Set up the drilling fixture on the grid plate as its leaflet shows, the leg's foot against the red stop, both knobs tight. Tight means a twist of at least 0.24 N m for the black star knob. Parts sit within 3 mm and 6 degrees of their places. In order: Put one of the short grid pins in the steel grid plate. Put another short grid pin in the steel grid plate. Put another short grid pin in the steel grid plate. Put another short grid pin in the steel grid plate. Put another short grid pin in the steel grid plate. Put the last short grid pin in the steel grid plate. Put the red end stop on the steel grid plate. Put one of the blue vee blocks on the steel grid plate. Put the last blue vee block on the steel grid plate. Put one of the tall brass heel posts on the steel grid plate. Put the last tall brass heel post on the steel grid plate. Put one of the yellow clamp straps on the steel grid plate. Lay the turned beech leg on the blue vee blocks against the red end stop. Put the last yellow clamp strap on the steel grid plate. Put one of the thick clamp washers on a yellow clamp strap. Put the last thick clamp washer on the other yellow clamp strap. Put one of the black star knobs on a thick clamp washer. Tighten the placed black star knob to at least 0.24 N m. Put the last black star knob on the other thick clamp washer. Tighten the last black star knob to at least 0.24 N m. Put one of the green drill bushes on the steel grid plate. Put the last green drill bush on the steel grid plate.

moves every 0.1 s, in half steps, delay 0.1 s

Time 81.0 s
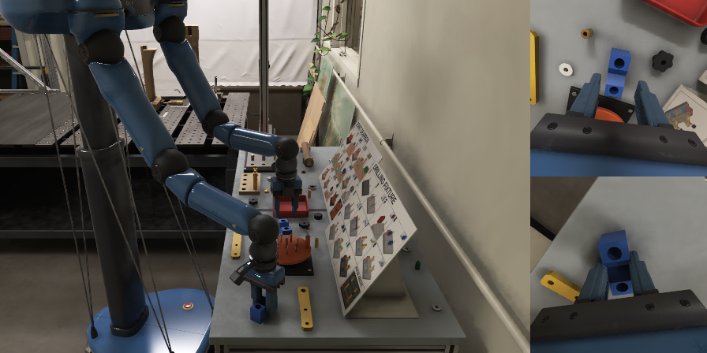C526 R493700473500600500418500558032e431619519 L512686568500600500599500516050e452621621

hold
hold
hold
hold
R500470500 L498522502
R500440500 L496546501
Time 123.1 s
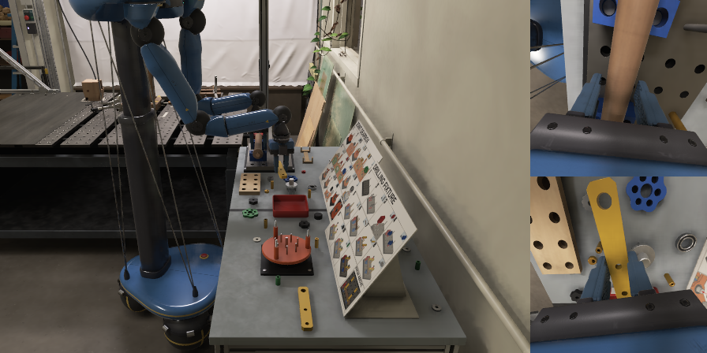C526 R511685658500600500599500514028e432631652 L488688734500600500600500499048e412639756

R499486516500490500500 L500456502
R497476534500478500500 L503422505498498500500
R495460562500458500500 L522420521497496495500
R493446589500440500500 L546434545498492489500
R493444607500428500500 L566444563499488485500
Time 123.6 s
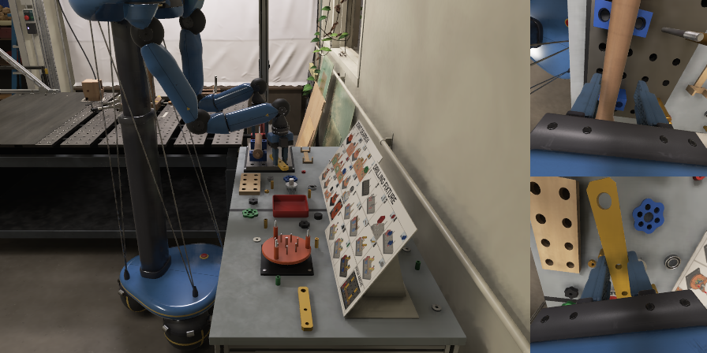C526 R510676671500600500590500544028e433630656 L494671739505600499600495502048e417639754

R493448615500424500500 L576452576499486484500
R493456615502422500500 L582470583500484490500
R491466615502422500500 L584490584502482498500
R491474615502422500500 L580510583502484509500
R493480609500426500500 L574526582501484515500
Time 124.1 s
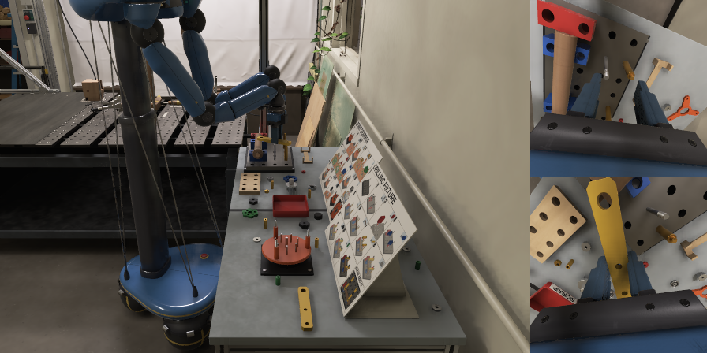C526 R508666703500600500534500594028e438625670 L516665762509600500598491517048e437637756

R493482589500442500500 L573540577499484514500
R495484560500460502500 L568548572499486512500
R498494530502478500500 L553540559501490506500
R498502508 L538526541502492500500
L520516519
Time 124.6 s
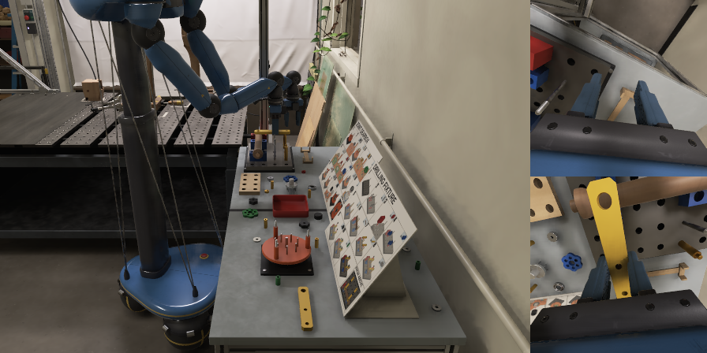C526 R507664718500600500501500600028e440622677 L532676780500600500596500528048e455631762

L505512503
hold
L498502500500500500500
hold
hold
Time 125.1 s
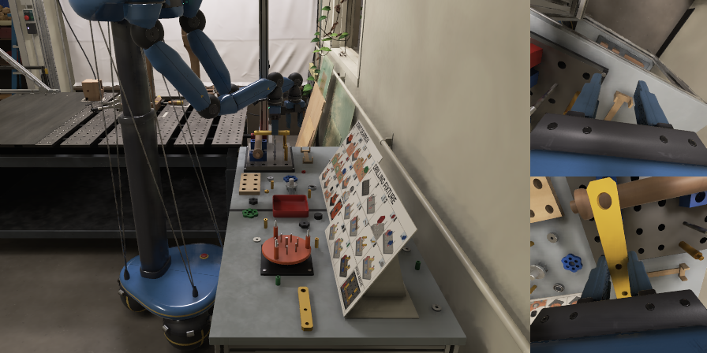C526 R507664718500600500501500600028e440622677 L533678780500600500596500529048e456630763

R500510500
R498522500500500502500
R496522499
R500518500
R500516500
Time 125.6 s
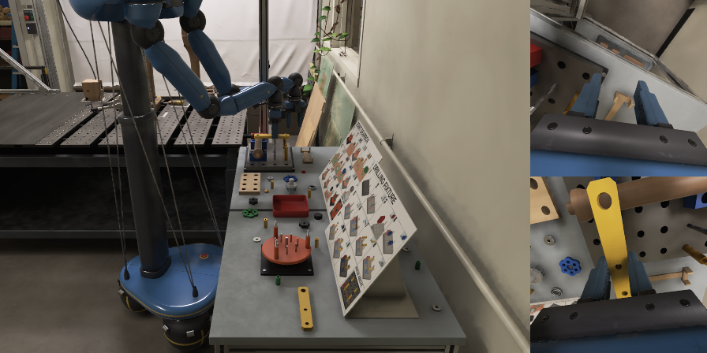C526 R507670718500600500501500600028e439622676 L533678780500600500596500529048e456630763

R498514500
R500508500
R500502500
hold
hold
R500502500
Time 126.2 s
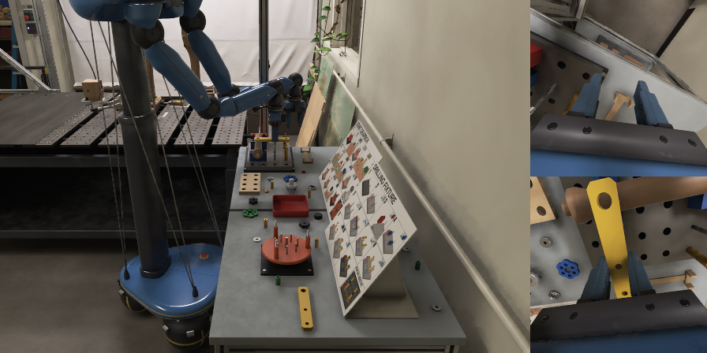C526 R507672717500600500501500600028e439622676 L533678780500600500596500529048e456630763

R500508500
R498512498504500499500
R499512496511500498500
R499516496
R499520496
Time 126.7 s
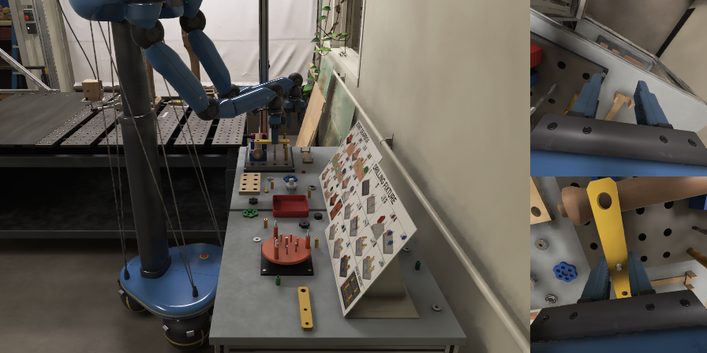C526 R507676717500600505501495600028e438624674 L533678780500600500596500529048e456630763

R500518500494500501500
R500512502489500502500
R500504502492500500500
hold
hold
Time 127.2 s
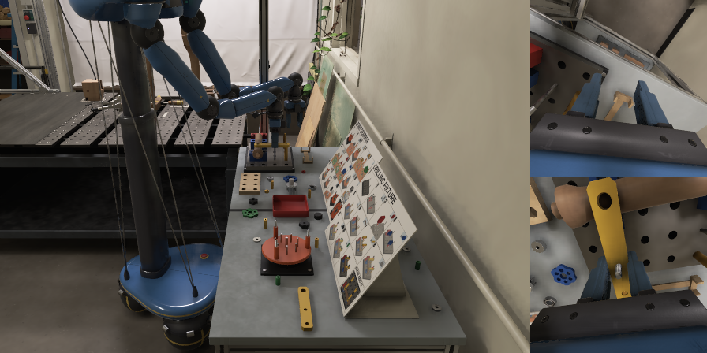C526 R507679717500600500501500600028e439622676 L533677780500600500596500529048e456630763

R500504500500500500512 L500490492500504500500
L499478484500512500500
L501464469500524500500
R500500500 L501454459500530500500
R500486500 L500460463500528500500
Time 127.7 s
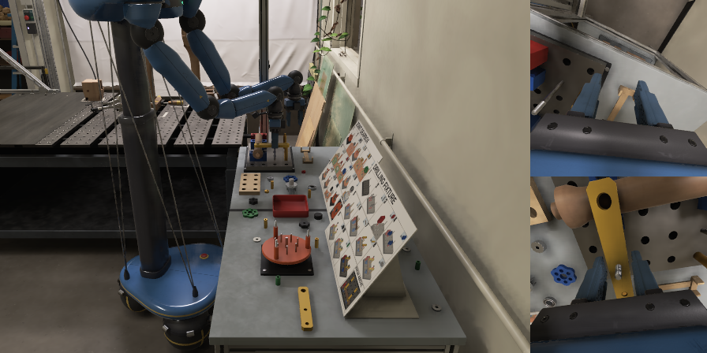C526 R507680717500600500501500600040e439623676 L533671775500600500599500516048e456630761

R498468498 L500474473500522500500
R495444485500496500500 L499486485
R493430466500492500500
R486452432500486500500
R481482400500480502500
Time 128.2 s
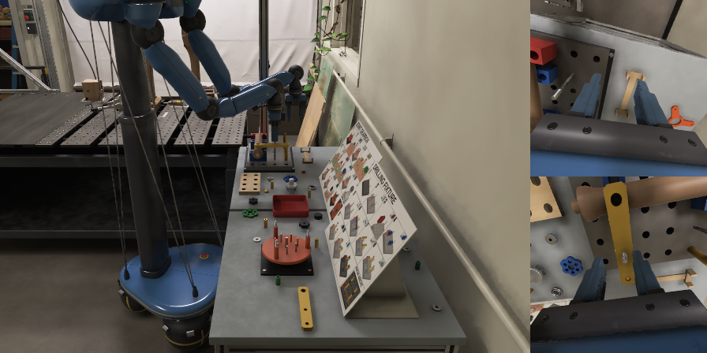C526 R506667712501600500497500600040e437625672 L533667770500600500600500503048e457630759

R478500383500476502500
R479510381500474500500 L500498498500502500500
R478518383498476500500
R478524385498476502500
R478530387498476502500
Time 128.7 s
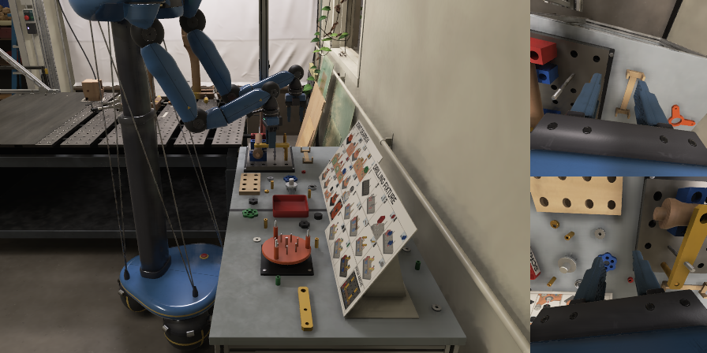C526 R501669680500600500475500597040e426633657 L533666770500600500600500502048e457630759

R478532393498478500500
R484528415500482500500
R489522438500486500500 L498500500
R493514468
hold
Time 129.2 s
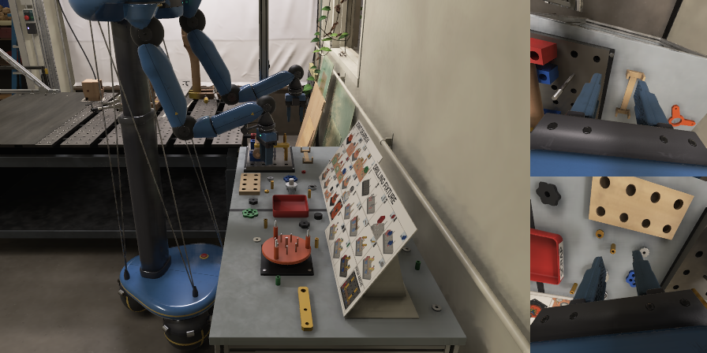C526 R496676657500600501458499591040e419636651 L533667770500600500600500502048e457630759

hold
hold
hold
B500499501
B499496502
